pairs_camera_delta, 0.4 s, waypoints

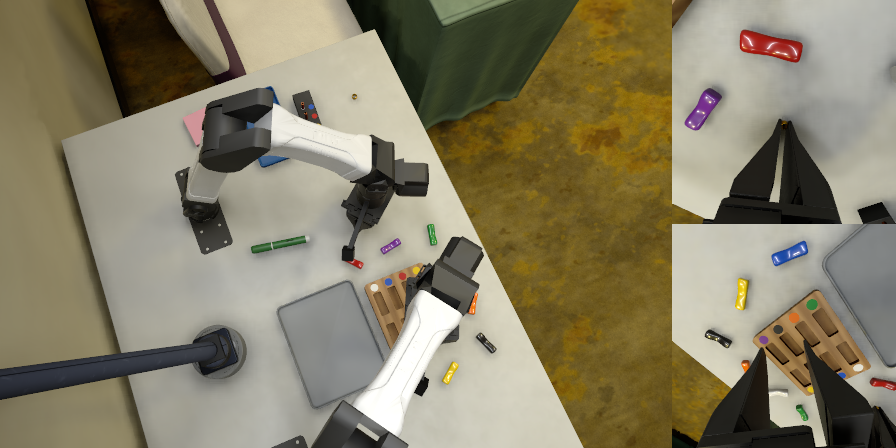R 166 209 943, 9 33 94, -99 -7 12, 41. L 47 6 1089, 0 28 96, -88 -46 13, 7. Camera 1061, 0 -28 -96

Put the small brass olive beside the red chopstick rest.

R: position x=+0 y=-1 z=+1 | L: position x=-5 y=-3 z=+0 rotation rx=+0.6 ry=-1.0 rz=+0.4 grip=+16
